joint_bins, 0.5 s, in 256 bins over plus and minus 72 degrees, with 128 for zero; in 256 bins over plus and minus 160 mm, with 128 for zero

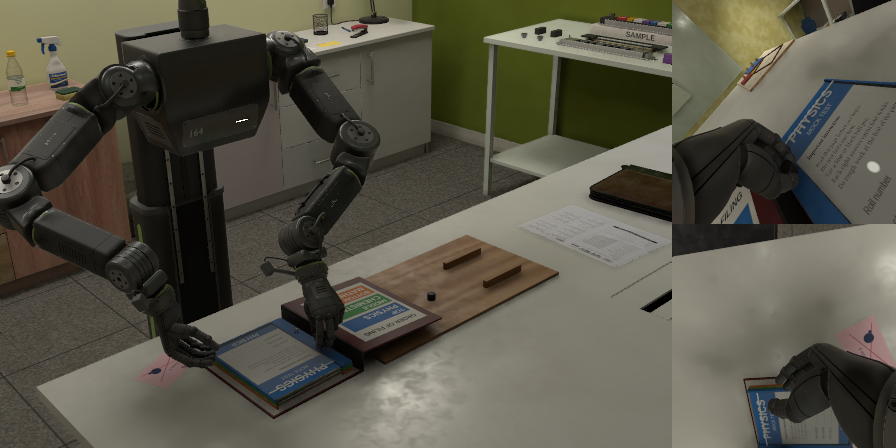R joints 29 64 -47 94 -102 49 -24, 539 -318 109, 70 61 -37, -28 -25 -93, 18, tips 12 24 105, 18 54 105, 4 55 105, -11 55 102, -23 57 92. L joints 60 3 -93 67 28 -57 70, 555 -89 46, 0 0 -100, -97 24 0, 10, tips 12 -26 104, 20 -48 105, 5 -50 104, -9 -36 47, -18 -35 43. Torso joints 755. Base. Camera 1676 -951 920, -71 58 -41, 64 77 -3

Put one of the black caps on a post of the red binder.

128 128 128 128 128 128 128 57 128 128 128 128 128 128 128 128 128 128 128 128 128 128 128 128 130 129 131 128 127 128 0 128 128 128 128 128 128 128 128 128 128 128 128 128 128 128 128 128 128 128
